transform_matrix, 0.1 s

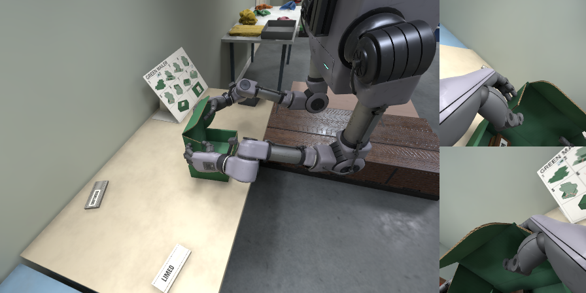R 488 -99 185, 40 88 -23, 91 -42 0, 31, tips 15 24 124, 23 70 126, 5 70 125, -13 70 121, -33 70 109. L 481 84 186, 35 -91 -22, -93 -36 0, 37, tips 15 -21 124, 23 -73 125, 5 -72 125, -13 -73 121, -34 -74 110. Base. Camera 335 651 714, 8 -72 -68, -100 -4 -7
right matrix: 0.097 0.910 0.404 0.488 0.210 -0.416 0.885 -0.099 0.973 -0.001 -0.232 0.185; gripper: 0.031; thumb: 0.015 0.024 0.124; index: 0.023 0.070 0.126; middle: 0.005 0.070 0.125; ring: -0.013 0.070 0.121; little: -0.033 0.070 0.109
left matrix: 0.080 -0.934 0.348 0.481 -0.208 -0.357 -0.911 0.084 0.975 0.001 -0.222 0.186; gripper: 0.037; thumb: 0.015 -0.021 0.124; index: 0.023 -0.073 0.125; middle: 0.005 -0.072 0.125; ring: -0.013 -0.073 0.121; little: -0.034 -0.074 0.110
base: 0.000 0.000 0.000

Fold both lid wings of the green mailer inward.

right matrix: 0.100 0.909 0.405 0.488 0.209 -0.417 0.884 -0.099 0.973 -0.004 -0.232 0.185; gripper: 0.033; thumb: 0.015 0.022 0.124; index: 0.022 0.071 0.125; middle: 0.005 0.072 0.125; ring: -0.013 0.072 0.121; little: -0.033 0.072 0.108
left matrix: 0.079 -0.935 0.345 0.481 -0.207 -0.353 -0.912 0.083 0.975 0.001 -0.222 0.185; thumb: 0.015 -0.019 0.124; index: 0.023 -0.071 0.124; middle: 0.005 -0.074 0.125; ring: -0.013 -0.075 0.121; little: -0.034 -0.076 0.110
